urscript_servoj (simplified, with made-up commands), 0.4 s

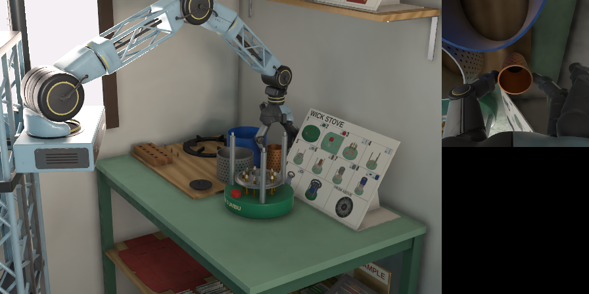R joints -34 61 0 71 0 47 13, 757 462 900, 2 1 -100, 94 35 2, 60, tips 0 -43 175, 30 110 168, 0 40 178, -30 110 168. Torso joints 610. Base. Camera 386 -1726 1717, 7 94 -34, 100 -8 1
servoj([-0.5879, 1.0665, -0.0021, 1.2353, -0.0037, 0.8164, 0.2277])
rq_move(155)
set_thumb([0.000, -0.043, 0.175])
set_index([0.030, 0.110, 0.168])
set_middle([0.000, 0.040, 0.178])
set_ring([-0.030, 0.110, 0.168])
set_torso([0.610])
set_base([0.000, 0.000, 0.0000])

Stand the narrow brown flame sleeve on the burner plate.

servoj([-0.5904, 0.9800, -0.0037, 1.2775, -0.0023, 0.8599, 0.2371])
rq_move(180)
set_thumb([0.000, -0.033, 0.174])
set_index([0.030, 0.097, 0.175])
set_middle([0.000, 0.026, 0.175])
set_ring([-0.030, 0.097, 0.175])
set_base([0.000, 0.000, -0.0002])
